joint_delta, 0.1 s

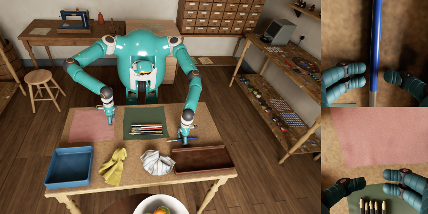R joints 79 60 -74 95 88 -82 -128, 485 -224 85, 0 0 -100, -100 0 0, 24, tips 0 -21 130, 12 20 131, -12 20 131. L joints 79 34 -73 44 -94 77 29, 605 221 5, 0 -1 -100, 100 6 0, 25, tips 0 22 129, 12 -20 130, -12 -20 131. Torso joints 486. Base. Camera 1316 -81 1000, -71 14 -69, 13 99 7

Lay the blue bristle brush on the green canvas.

R500500500500500500500501t500500500i500500500m500500500 L496493499490499494496499t500500501i500500500m500500499 B500500500
